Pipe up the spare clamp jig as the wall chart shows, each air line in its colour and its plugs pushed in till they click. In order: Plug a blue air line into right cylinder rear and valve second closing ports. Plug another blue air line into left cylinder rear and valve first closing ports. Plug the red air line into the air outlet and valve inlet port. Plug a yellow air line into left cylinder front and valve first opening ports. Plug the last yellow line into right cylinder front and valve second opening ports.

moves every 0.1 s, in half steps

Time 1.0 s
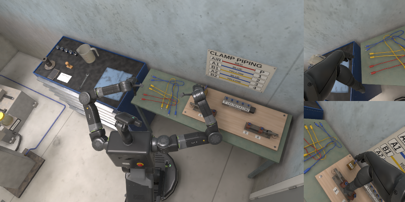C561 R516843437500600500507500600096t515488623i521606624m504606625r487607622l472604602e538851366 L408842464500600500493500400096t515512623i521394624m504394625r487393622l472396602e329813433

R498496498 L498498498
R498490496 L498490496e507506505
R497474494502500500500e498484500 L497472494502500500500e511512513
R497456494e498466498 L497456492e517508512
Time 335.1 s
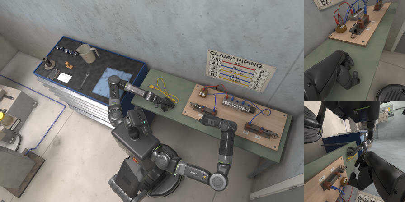C561 R532841391507579561401500511011t518528606i517566608m507544574r490540566l479539560e534823292 L464898440513593467407500463010t517471606i518436608m506457574r490460566l478460559e364844480

L495466509
L489458527
L479456550
L474460561
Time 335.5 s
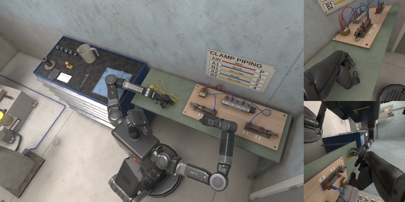C561 R532841391507579561401500511011t518528606i517566608m507544574r490540566l479539560e534823292 L463892444513593467407500463009t517470606i518436608m506457574r490460566l478460559e358839479

L477470552
L485482534t500499500e477482494
L493490513
L498496502
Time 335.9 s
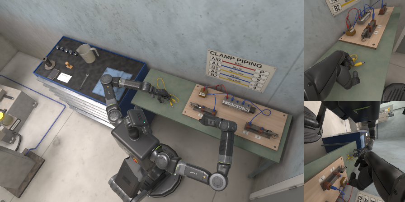C561 R532840391507579561401500511011t518528606i517566608m507544574r490540566l479539560e534823292 L459886453514593467407500463008t517470606i518436608m506457574r490460566l478460559e353836478

hold
hold
hold
L506508503500502500500
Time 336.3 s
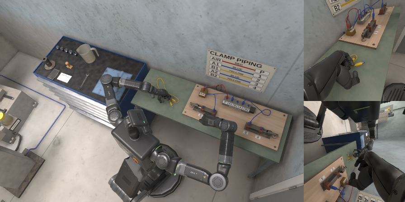C561 R532841391507579561401500511011t518528606i517566608m507544574r490540566l479539560e534823292 L459886453513593467407500463008t517469606i518436608m506457574r490460566l478460559e353836478

L517518506500504500500
L527530511500506500500
L536538515500508500500
L531538513500508500500
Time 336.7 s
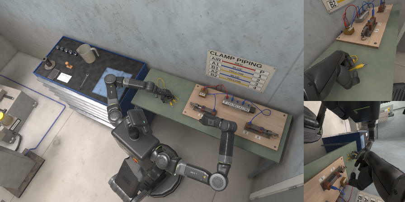C561 R532841391507579561401500511011t518528606i517566608m507544574r490540566l479539560e534823292 L465894456511593466405500468008t517469606i518436608m506457574r490460566l478460559e359838480

L521534510500506500500
L511526505l501501500
L502520502
L498514500
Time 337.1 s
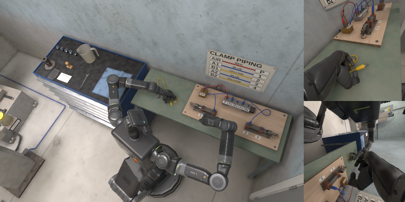C561 R532840391507579561401500511011t518528606i517566608m507544574r490540566l479539560e534823292 L468898457512593466405501470007t517469606i518437607m506457574r490460566l479461559e363841480

L496516498
L494516501
L494516501t500498500i499500502
Lt500496500i499502502
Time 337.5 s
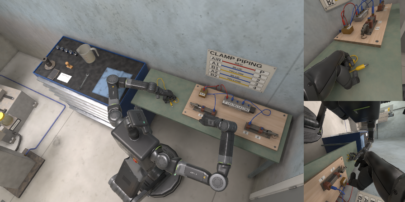C561 R532841391507579561401500511011t518528606i517566608m507544574r490540566l479539560e534823292 L468898457513593466405502470006t517468606i518438607m506457574r490460566l479461559e362842480

Lt500496500
L494516499t500497500i500503501
L494516499499500506500t500498500i500503501
Lt500498500
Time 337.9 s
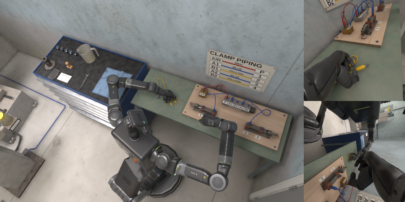C561 R532841391507579561401500511011t518528606i517566608m507544574r490540566l479539560e534823292 L469898457513593467405502470002t517464607i518439608m506457574r490460566l479461559e362842480

Lt500498500i500503501
Lt500498500i500503501
Lt500498500i500504500
Lt500498500
Lt500498500i500504500
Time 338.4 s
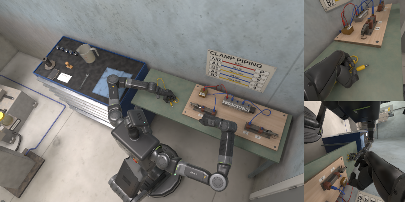C561 R532841391507579561401500511011t518528606i517566608m507544574r490540566l479539560e534823292 L469898457513593467405502470000t518462607i518440608m506457574r490460566l479461559e363841480

hold
Lt500497500
Lt500497500i500504500
Lt500496500
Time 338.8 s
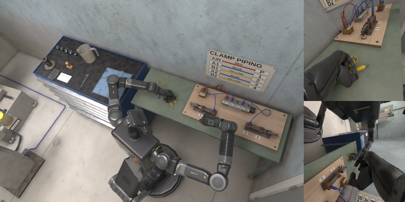C561 R532841391507579561401500511011t518528606i517566608m507544574r490540566l479539560e534823292 L469898457513593467405502470000t518459607i518441608m506457574r490460566l479461559e363841480

Lt500500499i500500499
Lt501496497i501505497m500500499r500500499
Lt502489492i503512493m500500497r500500497l500499498
Lt503482487i504518489l501500497
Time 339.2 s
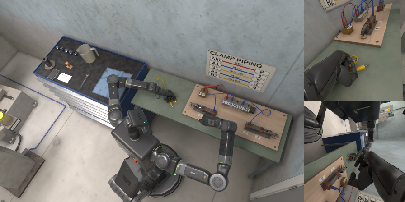C561 R532841391507579561401500511011t518528606i517566608m507544574r490540566l479539560e534823292 L468898457512593467405502470000t518455604i520445605m506457573r490460565l479461559e363841480

Li502515491m500500497r500500497l501500497
Lt501489493i499509495m500500497r500500497l501499497
Lt502491494i501509496m500500497r500500497l500500498
Lt502494496i501506497m500500497r500500497l500500498
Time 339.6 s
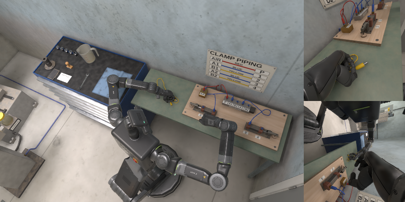C561 R532841391507579561401500511011t518528606i517566608m507544574r490540566l479539560e534823292 L468899457511593466405501470000t517455604i520445605m506457569r490460561l479460555e363842480

L496500498t502496498i500504499m500500497l500500498
L496492496t501499500i499501501m500499498r500499499l500499499
L498478498i499502500m500499500r500499501l500499501
L498460500t501497499i500503500m500500502
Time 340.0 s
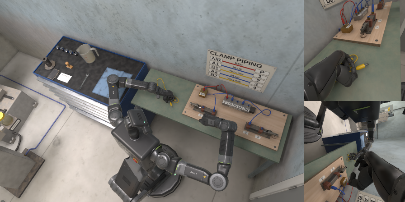C561 R532841391507579561401500511011t518528606i517566608m507544574r490540566l479539560e534823292 L468898457510593466405500470000t517456605i519445607m506456567r490459560l479460554e362841480

L498440502502500500500t501496498i501504499
L498424504506502497500t501495497i501505498e496464500
L500416504512508497500t501494497e498458500
L500416504518510496500t501493496i501506497
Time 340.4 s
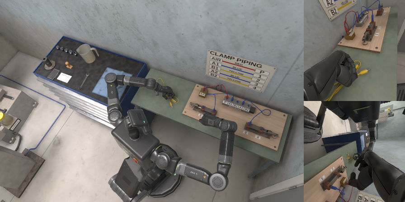C561 R532840391507579561401500511011t518528606i517566608m507544574r490540566l479539560e534823292 L468883458511595470404502472000t517456605i519446607m506456569r490459561l479460555e361834480

L500418502526514495500
L498424502529516493500t501497498i500503499m500500497r500500497l500499498
L498424504531518493500t501500499i499500500
L498426504531518493500i500499500m500500498r499499499l500500499
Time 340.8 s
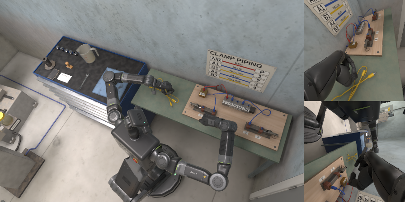C561 R532841391507579561401500511011t518528606i517566608m507544574r490540566l479539560e534823292 L468867460513599489402511484000t517457606i519446607m506456566r490459559l478459553e361827480

L500426502533518493500m500500501e504462496
L498426502533518493500i500501500l501501501
L498426504531518493500t500499500r500500501
L498428504531518493500t501491496i501508496m500500501r500500501l501501501
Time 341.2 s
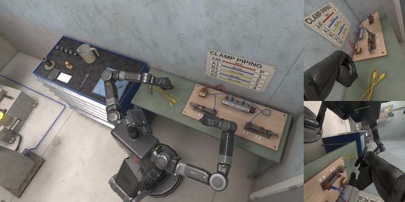C561 R532841391507579561401500511011t518528606i517566608m507544574r490540566l479539560e534822292 L468851461518598511402518501000t518457605i519445607m506456567r490458559l479460554e362820479

L498426504533518493500t501490494i502510494m500499498r500499499l500500499
L498428504533518493500t501495497i501505497m500500497r500499497l500499498
L498428502533518493500t500499500i500501500m500500497l500499498
L500426500533518493500m500500499e497468492
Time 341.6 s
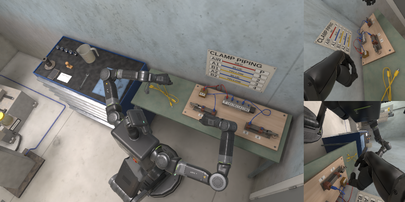C561 R532841391507579561401500511011t518528606i517566608m507544574r490540566l479539560e534822292 L469835463526591532404520519000t518456606i519445607m506456565r490458558l478459552e362815478

L504428498531518493500t500500499m500500501r500500501l500500501
L506430497531518493500t500499499m500500502r500501502
L508428495533518493500m500500503l501501502
L510428495533518493500r500501502
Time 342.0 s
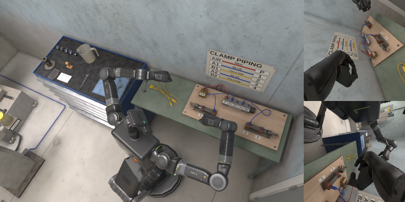C561 R532840391507579561401500511011t518528606i517566608m507544574r490540566l479539560e534823292 L470822463534582547408519534000t517457606i519445608m506456566r490458559l478459553e363809476

L510428495533518491500r500500501
L510430495531518491500t501498500m500500501l500500501
L510430495533518493500e507474491
L508432495533518493500i500502499
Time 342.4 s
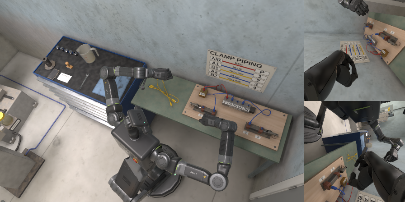C561 R532841391507579561401500511011t518528606i517566608m507544574r490540566l479539560e534823292 L474804462547564561415512552000t518457606i519445608m506456568r490459560l478460555e366804475

L508432495531518493500t500498499
L508430495531518491500
L508430497529514491500
L504430498523510492500
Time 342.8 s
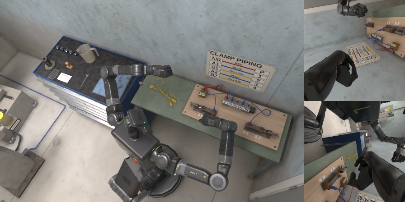C561 R532841391507579561401500511011t518528606i517566608m507544574r490540566l479539560e534823292 L476789462558546567423503564000t517456606i519445608m506456568r490459560l478460555e368800474

L502428498519506490500e505474487
L500428498515504490500
L498428498513502491500
L496428500511500489500
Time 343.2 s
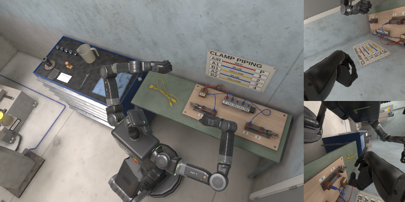C561 R532841391507579561401500511011t518528606i517566608m507544574r490540566l479539560e534823292 L477775461562535570425499567000t517456606i519445608m506456568r490459560l478460555e370795471

L496428500511500489500
L496428500511500489500
L496428498511500489500
L496430500511500489500e508474483
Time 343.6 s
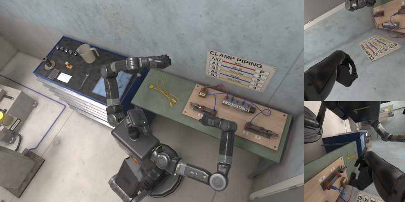C561 R532841391507579561401500511011t518528606i517566608m507544574r490540566l479539560e534823292 L477758461565524573425500567000t517456606i519445608m506456568r490459560l478460555e373790469

L498428500511500489500
L496428500511500491500
L496436498511500491500
L496446500509500491500
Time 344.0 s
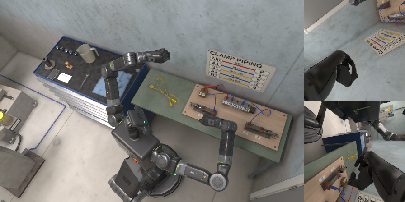C561 R532841391507579561401500511011t518528606i517566608m507544574r490540566l479539560e534823292 L477743461566513574425499567000t517456606i519445608m506456568r490459560l478460555e376785465

L496460500505500493500
L496474500504500496500
hold
L498496500
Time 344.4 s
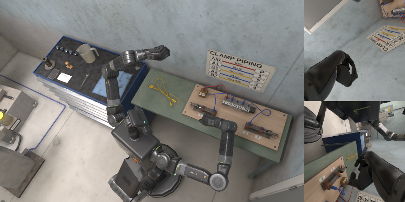C561 R532841391507579561401500511011t518528606i517566608m507544574r490540566l479539560e534823292 L477737461566509574426500567000t517456606i519445608m506456568r490459560l478460555e377783464

hold
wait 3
L494500503
hold
hold
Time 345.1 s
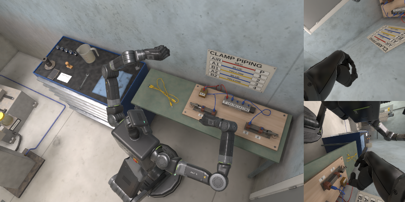C561 R532841391507579561401500511011t518528606i517566608m507544574r490540566l479539560e534823292 L477737461566509574425500567000t517456606i519445608m506456568r490459560l478460555e377784464

L496498500
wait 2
L496508498496498500500t500500499i500501499m500500501r500500501
L494520499492496501500t500506501i499496500m500500502r500500502l500500502
L494540497484494504500t500514501i499491500r500501505e484504504
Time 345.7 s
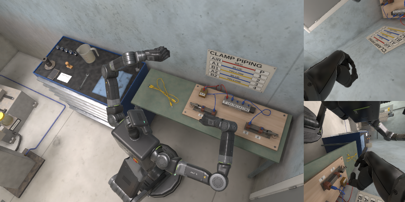C561 R532841391507579561401500511011t518528606i517566608m507544574r490540566l479539560e534823292 L477740461565512575424502565000t517459606i518443608m506456569r490459562l478460556e377784464

L494556497477490506500t500515502i499490500m500500502r500501505
L491572493471488507500m500500502r500501503l500500502
L491584493467488507500t500505500m500500505r500500502
L491588495465486507500t500502499
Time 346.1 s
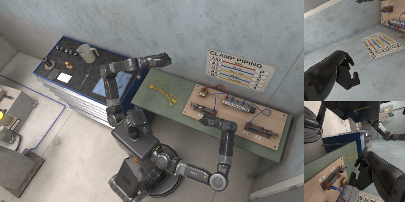C561 R532841391507579561401500511011t518528606i517566608m507544574r490540566l479539560e534823292 L475757460558532575419512557012t517472607i518434608m506457573r490460566l478460558e373787466

L493590495463486510500i500499500l501500501e487514509
L493590493463486510500e487514509
L491588493465488507500e489518511
L491590493465488507500l500501501
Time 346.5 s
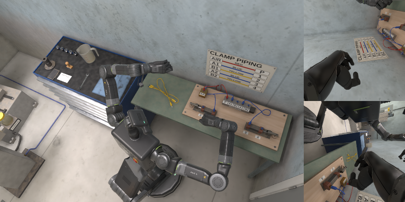C561 R532841391507579561401500511011t518528606i517566608m507544574r490540566l479539560e534823292 L474778458548554569413521544013t517473607i518433608m506456574r490460567l479460559e370790469

L493588495465486509500
L493590495463486510500
L493590495463486508500
L491590495465486507500e491526513
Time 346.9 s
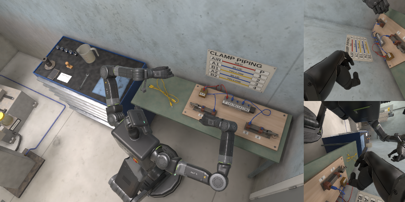C561 R532841391507579561401500511011t518528606i517566608m507544574r490540566l479539560e534823292 L473796456539572558408525531013t517473607i518433608m506456574r490460567l478461559e370796472

L492590497465486509500e491524511
L492588497465488509500e493528513
L493590495465488507500
L493592495465486507500
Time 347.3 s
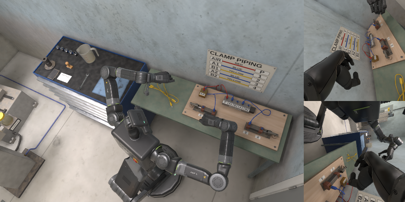C561 R532840391507579561401500511011t518528606i517566608m507544574r490540566l479539560e534823292 L472816455529587540404525515013t517473607i518433608m506456574r490460567l478461559e368802475

L494592497465486507500
L492590497465486507500
L492590497465488507500e489538511
L494590497465488509500
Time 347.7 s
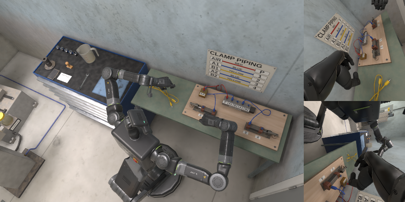C561 R532841391507579561401500511011t518528606i517566608m507544574r490540566l479539560e534823292 L470839453520597515402521497013t517473607i518433608m506456575r490460567l478461559e367811478

L494590499465486509500
L494592499465488507500
L494594501465488507500
L494592503467486507500e492540505
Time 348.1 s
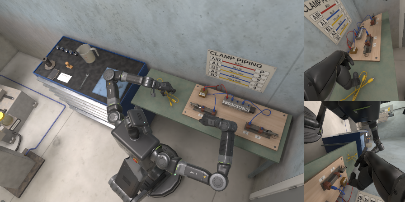C561 R532841391507579561401500511011t518528606i517566608m507544574r490540566l479539560e534823292 L469859452514599491402512483013t517473607i518433608m506456575r490460567l478461559e365822480

L496592500467486507500
L496590500469488507500
L496584500473490507500
L496574500478492504500
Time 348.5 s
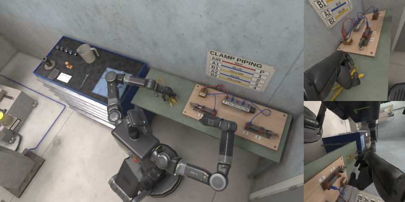C561 R532841391507579561401500511011t518528606i517566608m507544574r490540566l479539560e534823292 L469878451510595470404502473013t517473607i518433608m506456575r490460567l478461559e364831481

L496560498484494502500
L496538500492496501500
L496522500
L498508500
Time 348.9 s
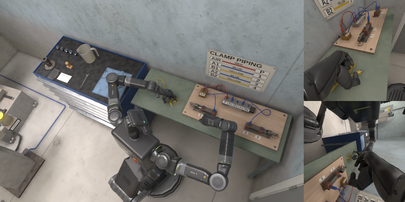C561 R532841391507579561401500511011t518528606i517566608m507544574r490540566l479539560e534823292 L468886451510593465404500471013t517473607i518433608m506456575r490460567l478461559e364836481

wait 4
L500496498
hold
hold
hold
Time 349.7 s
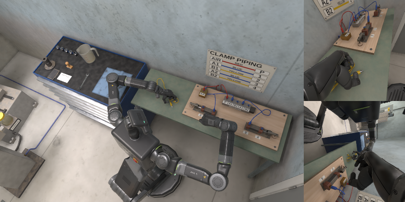C561 R532841391507579561401500511011t518528606i517566608m507544574r490540566l479539560e534823292 L469886451510593466404500471013t517473607i518433608m506456575r490460567l478461559e364836481

L500510496
L501524494
L501538492e508510501
L501546490
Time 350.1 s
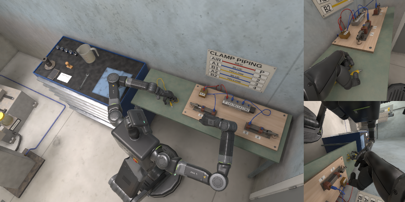C561 R532841391507579561401500511011t518528606i517566608m507544574r490540566l479539560e534823292 L469890450510593465404500471013t517473607i518433608m506456575r490460567l478461559e365838481

L499542492500502500500
L500532496
L500520498
L498512498
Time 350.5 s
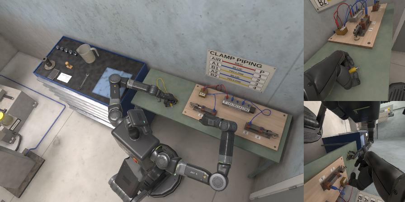C561 R532841391507579561401500511011t518528606i517566608m507544574r490540566l479539560e534823292 L470899449510593465404500472013t517473607i518433608m506456575r490460567l478461559e367841481

L492504499
L486502499
L478500498r500500499
L472498499
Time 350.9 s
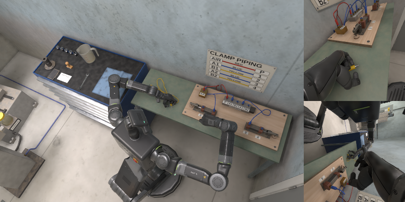C561 R532841391507579561401500511011t518528606i517566608m507544574r490540566l479539560e534823292 L467899448510593466404500472013t517473607i518433608m506456575r490460566l478461559e364841480

L468498497
L470498497
L476498496
L484498500
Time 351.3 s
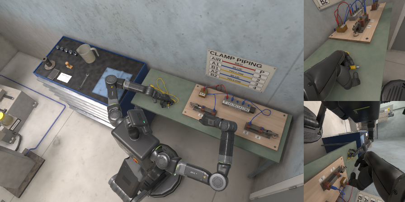C561 R532841391507579561401500511011t518528606i517566608m507544574r490540566l479539560e534823292 L461899448510593466404500472013t517473607i518433608m506456575r490460566l478461559e358841479

L492490499
L498482502t500497500i500503500
L503470508500504500500t500497499i500502499m500500499
L504462516500512500500t501492497i501507497m500500497r500500498l500500498
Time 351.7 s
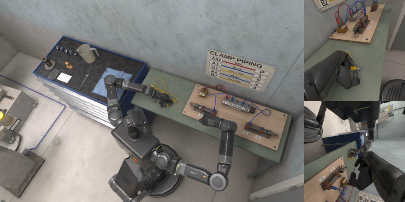C561 R532841391507579561401500511011t518528606i517566608m507544574r490540566l479539560e534823292 L461896448510593465404500473011t517471606i518435608m506456574r490460566l478461559e357840479

L505458532500522500500t500499500i500501500m499500500r500500501l501500500
L504460542500532500500t501497499i501505499m500500499r500500499l501500499
L504464538500530500500t500503502i500499502m500500502r500500501l500500501
L503474528500522500500t500499500i500502500m500500501
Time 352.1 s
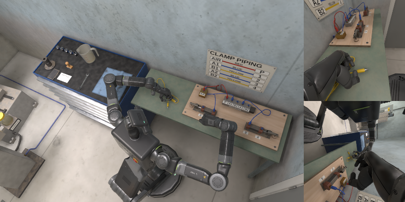C561 R532841391507579561401500511011t518528606i517566608m507544574r490540566l479539560e534823292 L462889455504593464401500490005t518468605i518438607m506457573r490460565l479461559e359837480

L501486514500512500500t499501501i499498501l500500501
hold
hold
Lt500501500
L498500498500502500500
